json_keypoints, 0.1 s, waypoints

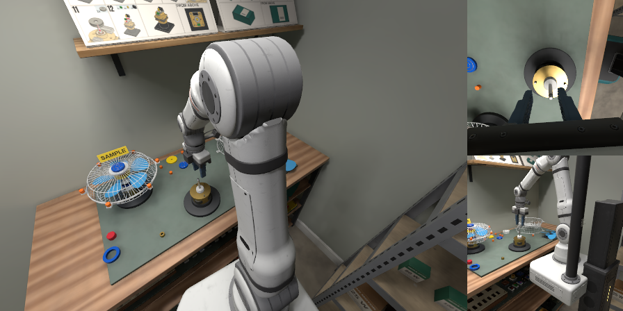R 484 6 192, 3 1 -100, -97 -24 -3, 39. Base. Camera -3 111 707, 66 -35 -67, -47 -88 0
{"arm": {"points": [480.4, 4.7, 312.2, 512.7, 12.8, 193.2, 455.2, -1.7, 191.4]}, "base": [0.0, 0.0, 0.000]}

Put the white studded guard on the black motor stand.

{"arm": {"points": [504.0, -31.2, 306.1, 539.2, -31.9, 189.5, 497.4, -32.4, 184.5]}, "base": [0.3, 0.0, 0.000]}
